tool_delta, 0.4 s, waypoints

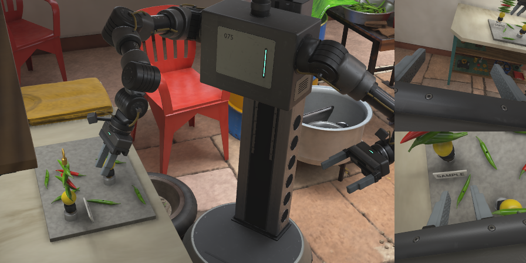R -250 899 1287, -41 89 -21, -47 0 88, 34. L 390 843 1185, -89 30 -35, -36 5 93, 110. Camera 1040, 1 52 86, 100 -2 0

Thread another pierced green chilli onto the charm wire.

R474493550476496548500 L500500500
